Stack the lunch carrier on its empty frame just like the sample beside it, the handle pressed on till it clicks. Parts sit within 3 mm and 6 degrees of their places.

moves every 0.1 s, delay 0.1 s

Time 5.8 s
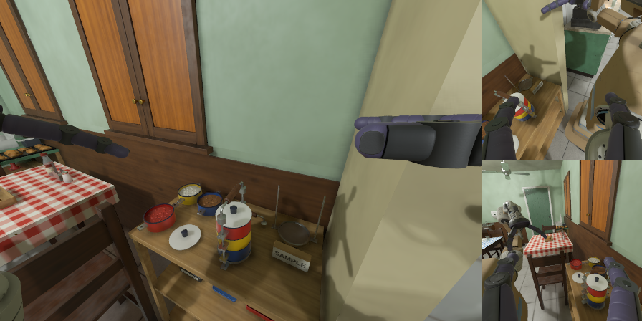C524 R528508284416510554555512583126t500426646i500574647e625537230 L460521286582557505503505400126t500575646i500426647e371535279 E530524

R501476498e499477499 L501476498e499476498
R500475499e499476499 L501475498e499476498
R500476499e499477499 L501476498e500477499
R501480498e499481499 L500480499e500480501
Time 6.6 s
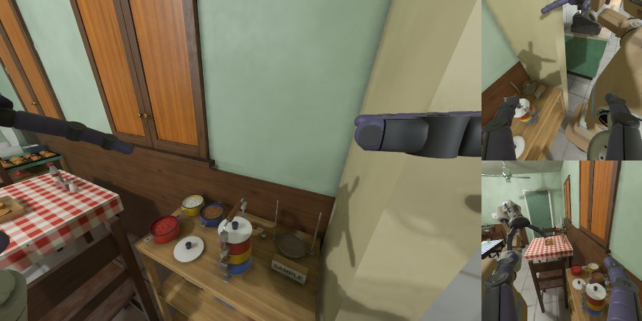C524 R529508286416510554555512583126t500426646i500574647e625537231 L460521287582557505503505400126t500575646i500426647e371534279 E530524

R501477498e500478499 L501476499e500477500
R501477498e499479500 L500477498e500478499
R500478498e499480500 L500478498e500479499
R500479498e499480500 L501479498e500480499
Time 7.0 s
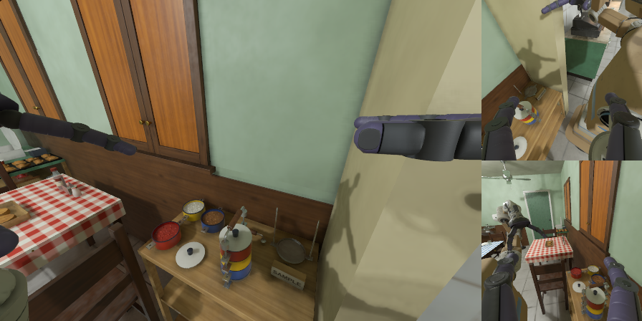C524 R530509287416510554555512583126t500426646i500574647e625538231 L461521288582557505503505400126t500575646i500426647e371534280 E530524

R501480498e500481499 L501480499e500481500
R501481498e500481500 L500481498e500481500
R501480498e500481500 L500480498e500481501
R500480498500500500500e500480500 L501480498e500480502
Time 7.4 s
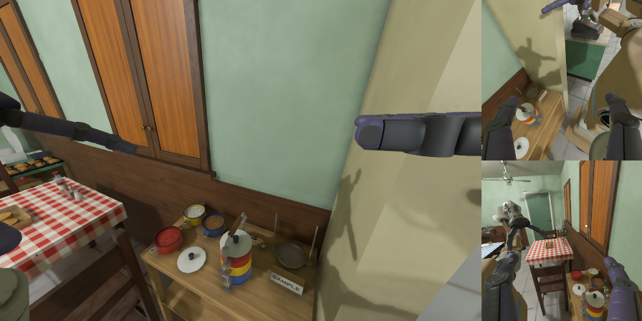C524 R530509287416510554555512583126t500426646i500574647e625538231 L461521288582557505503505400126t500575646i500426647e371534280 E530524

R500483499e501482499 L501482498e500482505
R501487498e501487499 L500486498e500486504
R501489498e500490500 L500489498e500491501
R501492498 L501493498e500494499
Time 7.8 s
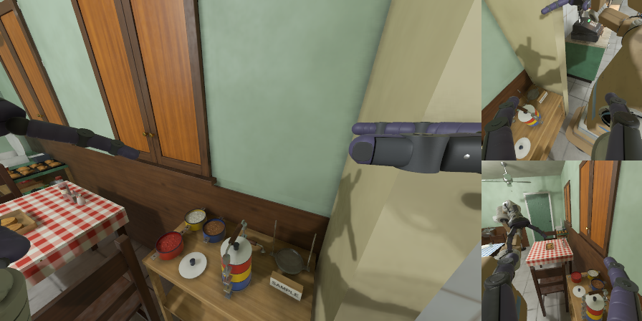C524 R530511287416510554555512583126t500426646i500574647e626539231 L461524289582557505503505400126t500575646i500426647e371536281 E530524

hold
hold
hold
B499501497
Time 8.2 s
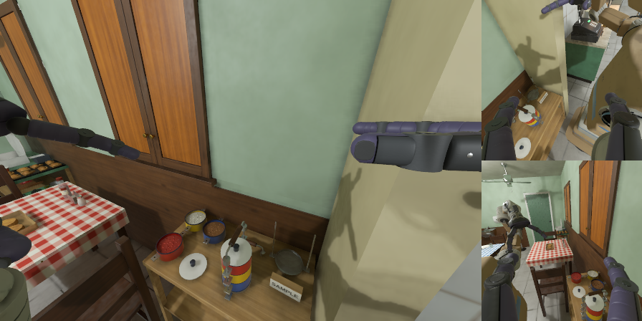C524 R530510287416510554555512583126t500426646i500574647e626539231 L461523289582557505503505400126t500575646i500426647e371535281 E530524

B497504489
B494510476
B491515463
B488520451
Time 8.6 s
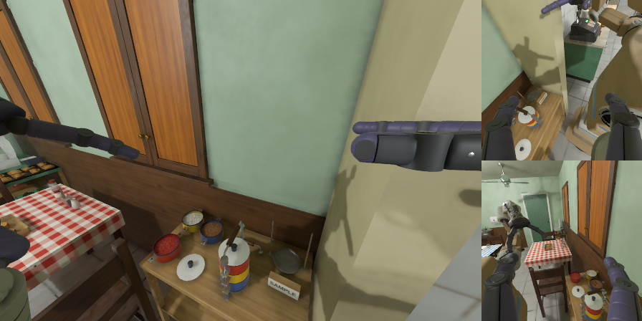C524 R530510287416510554555512583126t500426646i500574647e625539231 L461523289582557505503505400126t500575646i500426647e370535281 E530524

L498499499499500500500 B485525440
B483528432
L499499499500500500500 B482530426
R499499499 B482531425
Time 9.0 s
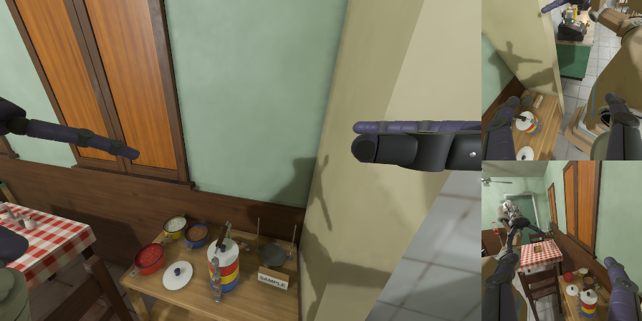C524 R530510287416510554555512583126t500426646i500574647e625539231 L461523289582558505503504400126t500575646i500426647e371535281 E530524

B482531425
B483530428
B483528431
B485524440
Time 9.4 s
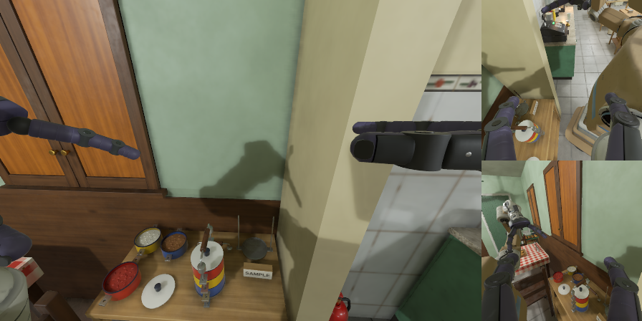C524 R530510287416510554555512583126t500426646i500574647e626539231 L461523289582558505503505400126t500575646i500426647e372535281 E530524

B488520452
B490516462
B494509477
B498504490
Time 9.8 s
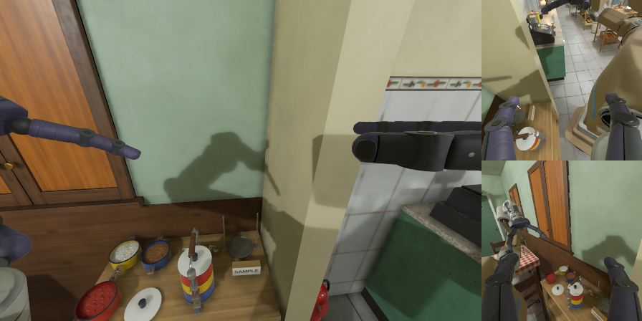C524 R530510287416510554555512583126t500426646i500574647e626539231 L462523289582557505503505400126t500575646i500426647e372535281 E530524

hold
hold
hold
hold
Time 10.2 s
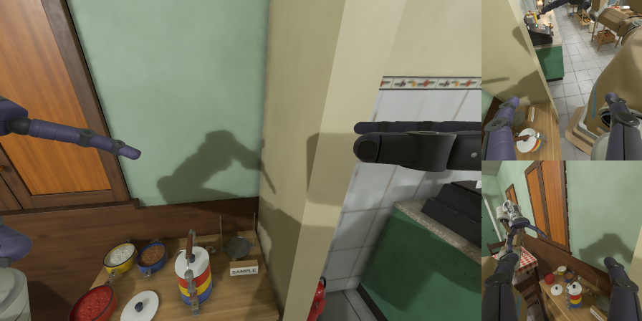C524 R530510287416510554555512583126t500426646i500574647e626539230 L461523289582558505503505400126t500575646i500426647e371535281 E530524

hold
hold
hold
E502502
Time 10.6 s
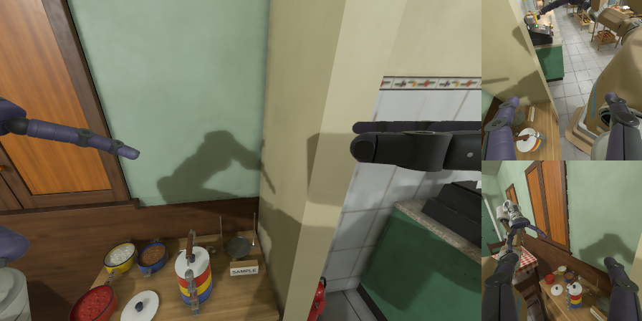C524 R530510287416510554555512583126t500426646i500574647e626539231 L461523289582557505503505400126t500575646i500426647e372535281 E530524

E519514
E548536
E579559
E598574
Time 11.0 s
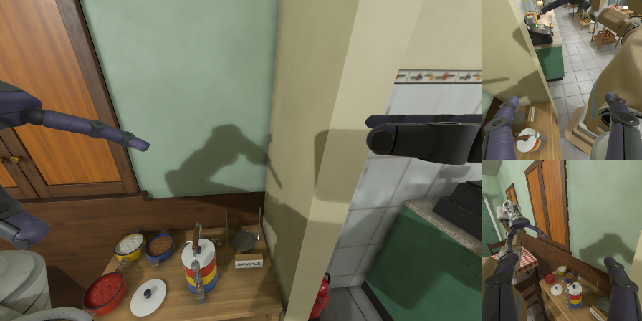C527 R534509285420510559560512579126t500426646i500574647e625538222 L465522291582558499496505400126t500575646i500426647e375534290 E534527

E596572
E573555
hold
hold
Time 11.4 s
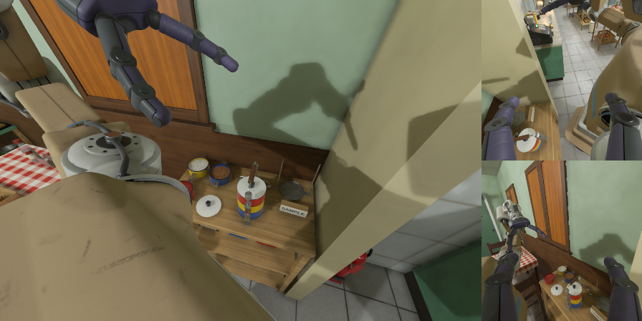C544 R553503270449510585586512550126t500426646i500574647e614532177 L492516302575557468458505409126t500575646i500426647e409528335 E556544

hold
hold
hold
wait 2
L499508505499498501500t500497501i500504502
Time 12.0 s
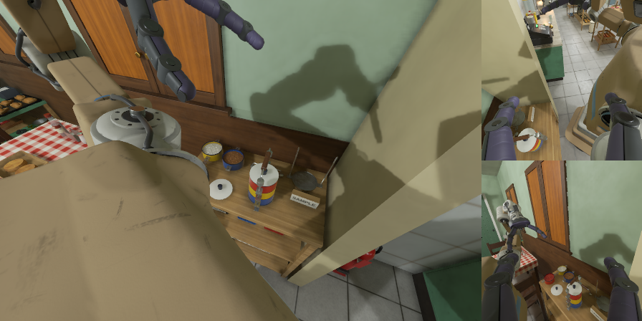C547 R556502268454510588589512544126t500426646i500574647e610531171 L497515303573557463452505412126t500575646i500426647e416527342 E560547

L499518513498495502500t500493502i500511503
L499525519497492502500t500498501i500504501e514520517
Re500500500 L499529523496491503500t500495502i500508502e501522504
L499533527495489504500t500503499i500494498e476523478
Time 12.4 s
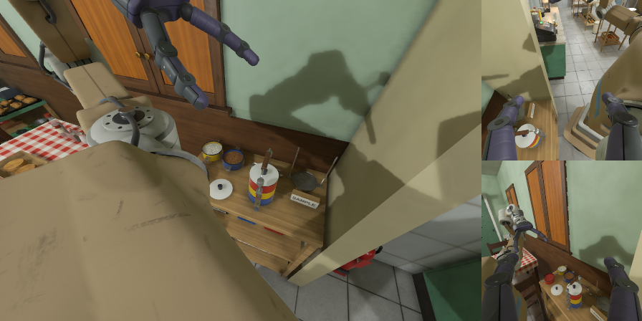C547 R556502268455510588589512544126t500426646i500574647e610531171 L497521309574557466458501409120t500570648i500433649e420533347 E560547

L498538531494486505500t500503498e467522466
L497540534493483505500e472518467
L498539537492482505500e475509466
L499539539490480506500
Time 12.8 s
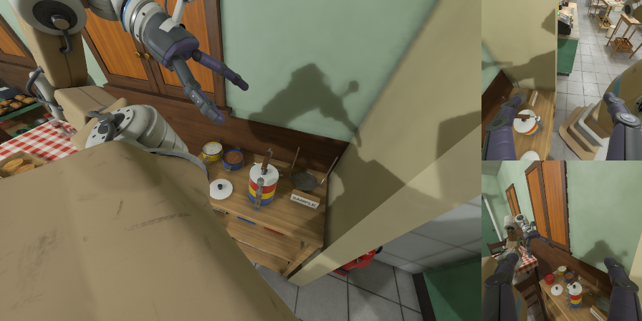C547 R556502267455510588589512544126t500426646i500574647e610530171 L497537323577559474476489404126t500572646i500428647e409542336 E560547

L498537539489478506500
L497537541489475506500
L497536541488474506500
L497536541486471505500
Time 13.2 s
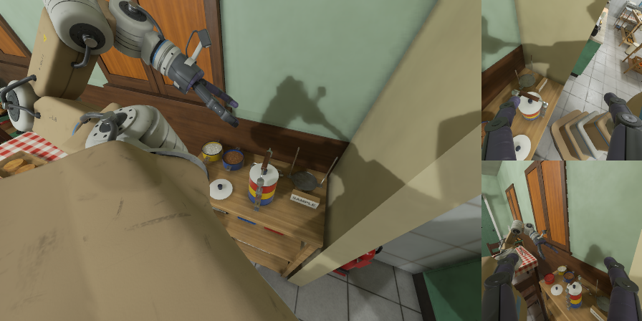C547 R556502268454510588589512544126t500426646i500574647e610531171 L497554340578562487506472404126t500573646i500427647e403545327 E560547

L496535541484468504500
L496534541482464504500
L496534540481461503500
L496533537481460501500e503506505
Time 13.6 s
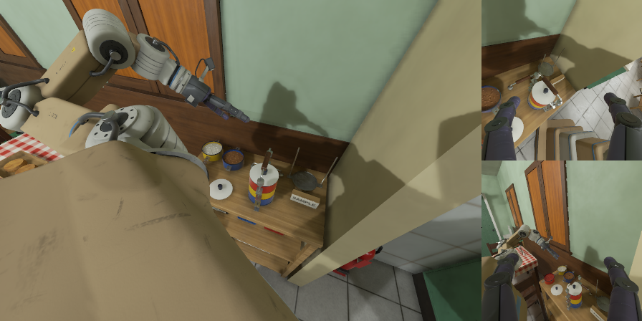C547 R556502268455510588589512544126t500426646i500574647e610531170 L496568356576565503542454422126t500573646i500427647e403546325 E560547

L496532534481459500500e504507506
L496531531481458498500e505505508
L497528526482459496500
L497528524482458495500
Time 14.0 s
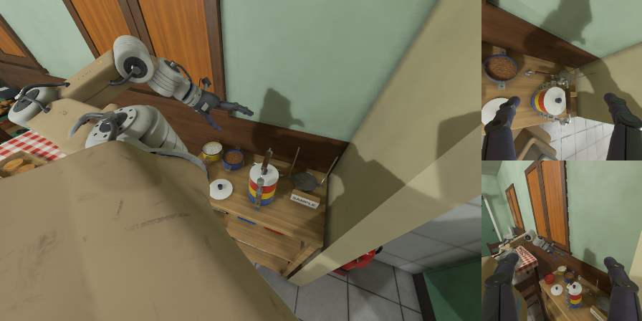C547 R556502267455510588589512544126t500426646i500574647e610531170 L494584374566570526575437480126t500573646i500427647e404548327 E560547

L497528521483457494500
L498527518484458493500e513498519
L499527516485458491500e515498521
R499499498 L499527514486457490500e518497524
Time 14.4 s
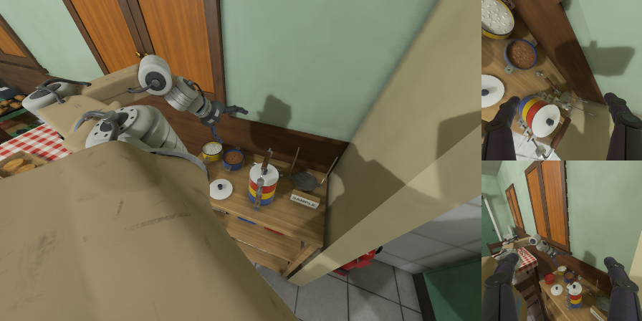C547 R556502267455510588589512544126t500426646i500574647e610531170 L493597385551575543562434541126t500573646i500427647e408548333 E560547

L500526512487457489500
L501525510489458489500
L501525509490458488500
L502526508491457487500
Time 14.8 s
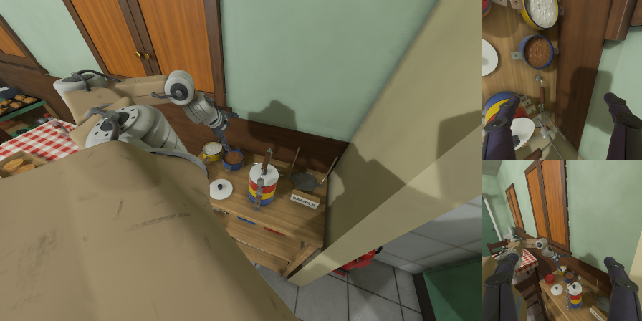C547 R556502267455510588589512544126t500426646i500574647e610531170 L493609391533578554513440579126t500573646i500427647e417545344 E560547

L503525507492458487500
L504525506493457487500
L504524506494457486500
L504524505495457485500
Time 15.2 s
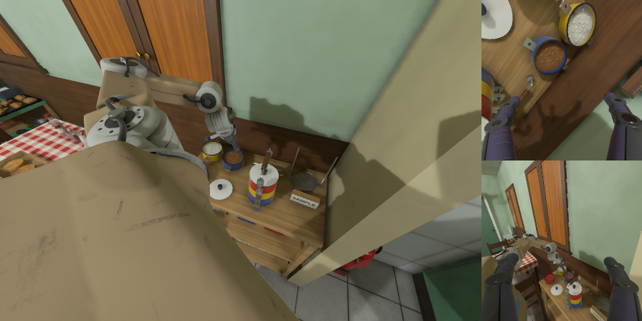C547 R556502267455510588589512544126t500426646i500574647e610531170 L494621394513580558453453575126t500573646i500427647e434542357 E560547

L504524504496457486500
L505522504498458486500e551503512
L506522505499457486500
L506520506500457486500
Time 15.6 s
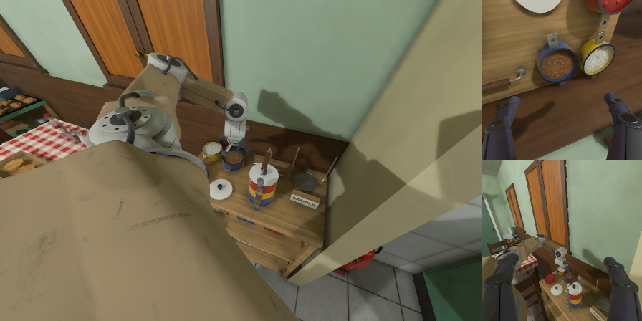C547 R555502267455510588589512544126t500426646i500574647e610530170 L495632397494583555410472532126t500573646i500427647e455543364 E560547

L505521505501457486500e540510501
L503519505502460487500
L502516505502466489500
L499514505502474491500
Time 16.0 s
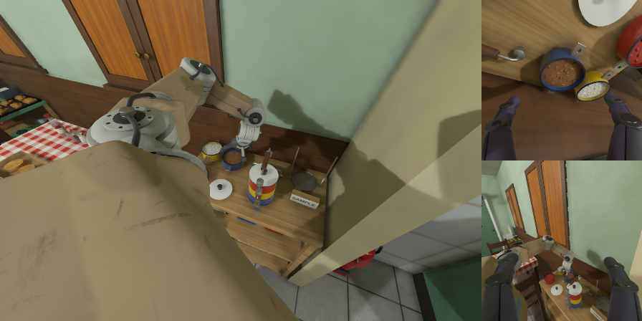C547 R555502267455510588589512544126t500426646i500574647e610530170 L497642400479585548404491473126t500573646i500427647e471547364 E560547

L498511505502484495500
L498507503501493497500
L499502500500498499500
hold
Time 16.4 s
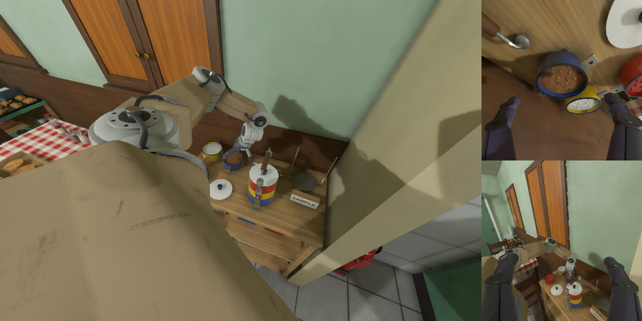C547 R555502267455510588589512544126t500426646i500574647e610530170 L496648402474586543415500448126t500573646i500427647e475551363 E560547

hold
hold
L499498499
hold
L499497498
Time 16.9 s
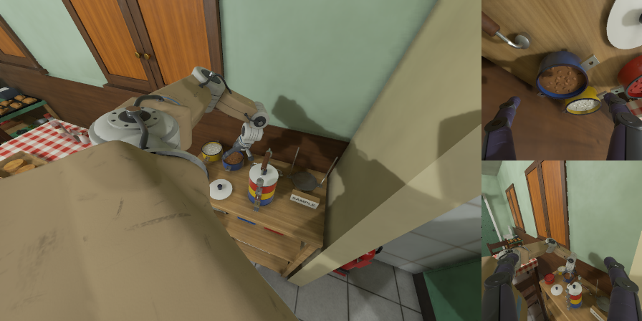C547 R555502267454510588589512544126t500426646i500574647e610531170 L496648402474587543415500448126t500573646i500427647e475551363 E560547

L499497497
hold
hold
hold
L497506502
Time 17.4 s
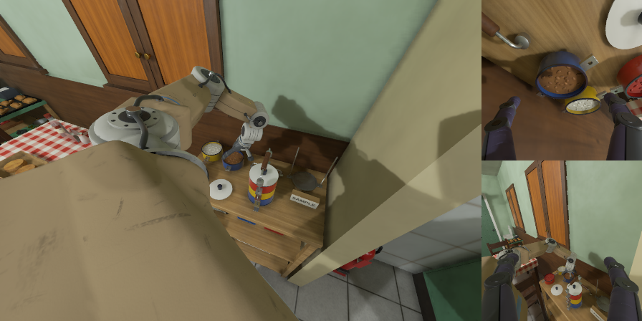C547 R555502267454510588589512544126t500426646i500574647e610531170 L496647402474587543415500448126t500573646i500427647e475551363 E560547

L494515506
L493522509
L493526510
L493525509
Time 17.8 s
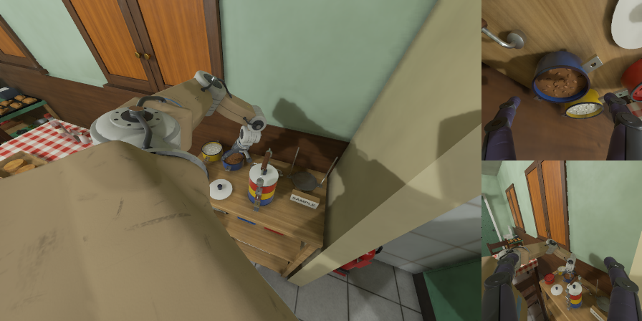C547 R555502267455510588589512544126t500426646i500574647e610531170 L494654405473587542415499448126t500573646i500427647e476555363 E560547

L493521508
L494518507
L495513506
L498506502
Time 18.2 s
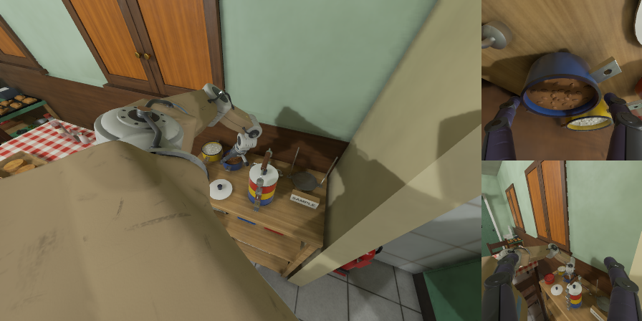C547 R555502267455510588589512544126t500426646i500574647e610531170 L492663408473587542415499447126t500573646i500427647e479562360 E560547

hold
hold
hold
Lt500494501i500505500
Lt500488501i500511500
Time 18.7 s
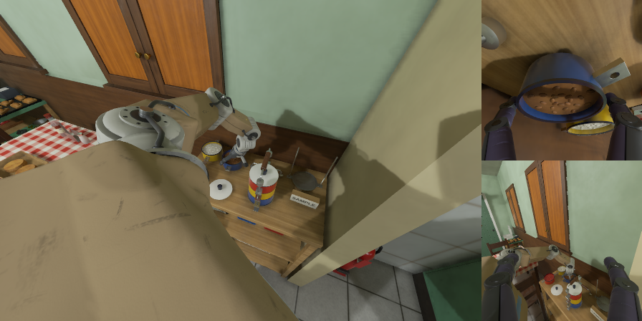C547 R555502267454510588589512544126t500426646i500574647e610531170 L491666410474587543415500448126t500573646i500427647e480563360 E560547

Lt500493501i500504501
Lt500496501i500507502
Lt500489503i500520505
Lt500480503i500533504
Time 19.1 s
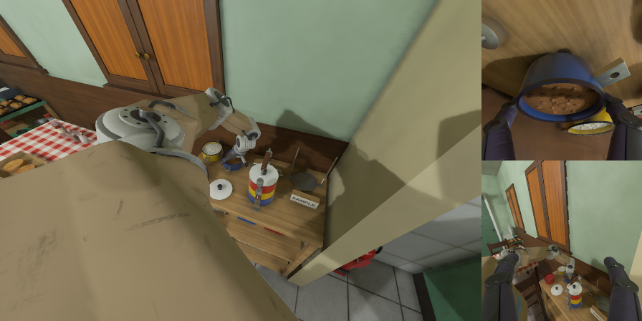C547 R555502267454510588589512544126t500426646i500574647e610531170 L491666410474587543415500448116t500566647i500434648e480563360 E560547

L499497499t500479503
L499490499500501500500t500478502i500532502
L499482498500503500500e493485506
L500473497501507499500e486477509
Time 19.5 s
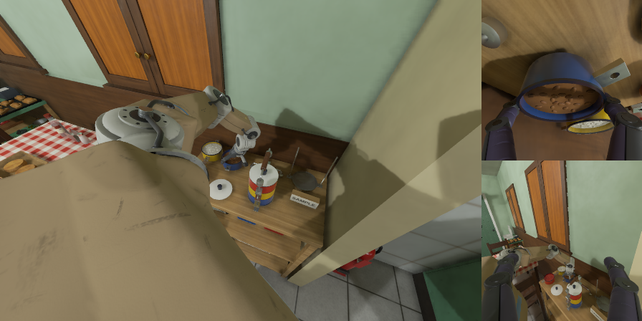C547 R555502267454510588589512544126t500426646i500574647e610530170 L491664410474587543414500449113t500564647i500435648e479562360 E560547

L501465495500511500500
L504455494500515500500
L507449493500517500500
L510446493500519500500
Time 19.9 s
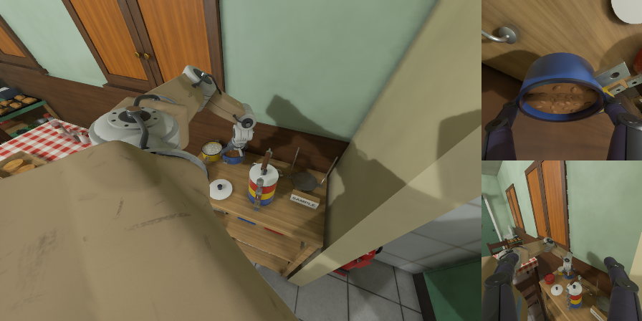C547 R555502267454510588589512544126t500426646i500574647e610531170 L492649408483587547406500465113t500564647i500435648e469551364 E560547

L513446494500520500500
L516447494500519500500
L518449494500519501500
L522450494500519501500
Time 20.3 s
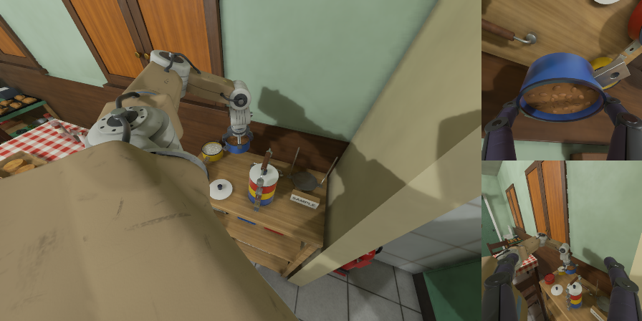C547 R555502267454510588589512544126t500426646i500574647e610531170 L499627406497587550400501493113t500564647i500435648e455541364 E560547

L524454495501519500500
L528456494501520500500
L530459494500519500500
L534462493500519500500
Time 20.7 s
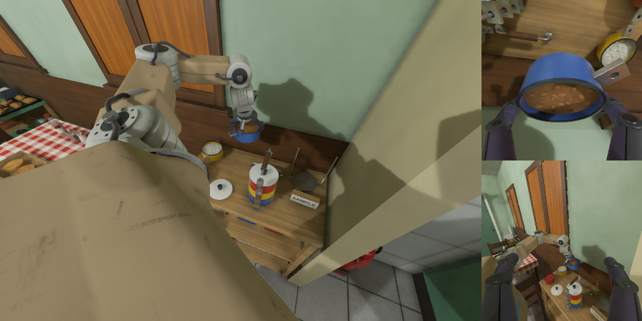C547 R555502267454510588589512544126t500426646i500574647e610531170 L508611404510586549402500519113t500564647i500435648e451537363 E560547

L537466492500519500500e516486502
L541471490500519500500e520485502
L544474489500519500500e524487502
L548480486500519499500e528490502
